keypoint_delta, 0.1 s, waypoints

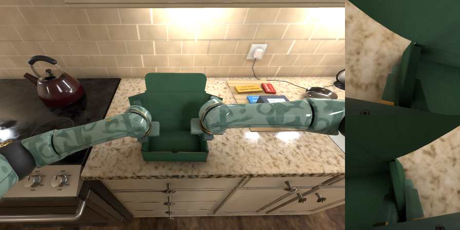R 119 473 363, 1 90 43, 100 0 -2, 9. L -101 491 371, 2 88 47, 100 -1 -1, 9. Base. Head 0 46. Camera 512, 0 72 70, 100 0 0

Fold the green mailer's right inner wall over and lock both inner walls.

R499501501505501500496501500 L500511497494497506512498506 B500500500 E502500
